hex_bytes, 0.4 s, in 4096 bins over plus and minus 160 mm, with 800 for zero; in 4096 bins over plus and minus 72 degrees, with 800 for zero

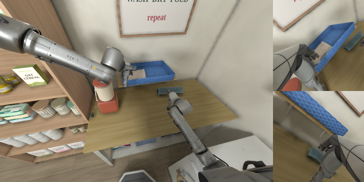R 265 600 523, -3 91 42, -6 -42 91, 103, tips 9 -8 134, 25 111 135, 7 111 135, -12 111 132. L -51 352 483, 5 99 10, -17 11 -98, 104, tips 9 10 133, 25 -110 136, 7 -113 136, -11 -113 131. Base. Camera 757, 0 69 73, 100 0 0

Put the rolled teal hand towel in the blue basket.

8037F47EB80080080002B8008008008008008008008008008008008007F68157EF8008008000008008008008008008008008008008008008008647CD804
